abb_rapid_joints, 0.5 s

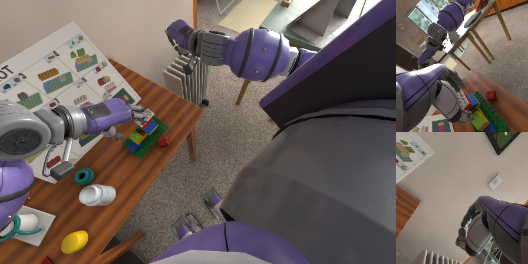R joints 36 59 -29 115 -3 -44 58, 562 -299 162, 55 -12 -82, 83 8 55, 0, tips 18 38 106, 19 56 108, 6 43 74, -10 40 66. L joints 67 38 -58 124 66 -65 -19, 382 -11 156, 14 -9 -99, -5 99 -9, 53, tips 15 -13 124, 24 -81 125, 7 -81 125, -10 -40 66. Torso joints 455. Base. Head -40 66. Camera 122 -38 537, 31 -26 -91, -64 -77 0
T_ROB_R: MoveAbsJ [36.2,58.7,-29.4,115.5,-3.3,-43.9,57.7], vmax, fine, tool0;
T_ROB_R: g_MoveTo 0.0;
T_ROB_R: Set_thumb [17.9,37.8,106.5];
T_ROB_R: Set_index [18.8,56.5,107.6];
T_ROB_R: Set_middle [6.4,43.3,74.5];
T_ROB_R: Set_ring [-9.8,40.0,65.9];
T_ROB_L: MoveAbsJ [67.5,38.1,-58.1,124.1,65.6,-65.4,-18.8], vmax, fine, tool0;
T_ROB_L: g_MoveTo 53.1;
T_ROB_L: Set_thumb [14.9,-12.6,124.4];
T_ROB_L: Set_index [23.6,-80.7,125.2];
T_ROB_L: Set_middle [6.6,-80.7,125.1];
T_ROB_L: Set_ring [-10.2,-40.3,66.1];
Set_torso [454.7];
Set_base [0.0,0.0,0.0];
Set_head [-39.9,66.0];

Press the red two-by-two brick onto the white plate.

T_ROB_R: Set_thumb [18.0,37.7,106.6];
T_ROB_R: Set_index [18.7,56.4,107.6];
T_ROB_R: Set_middle [6.3,43.3,74.7];
T_ROB_R: Set_ring [-9.8,40.0,66.0];
T_ROB_L: MoveAbsJ [69.5,25.2,-67.8,107.6,74.1,-69.5,-38.5], vmax, fine, tool0;
T_ROB_L: Set_thumb [15.0,-12.3,124.4];
T_ROB_L: Set_index [23.6,-80.9,125.2];
T_ROB_L: Set_middle [6.6,-80.8,125.1];
T_ROB_L: Set_ring [-10.2,-40.4,65.4];
Set_base [-0.1,0.1,0.0];
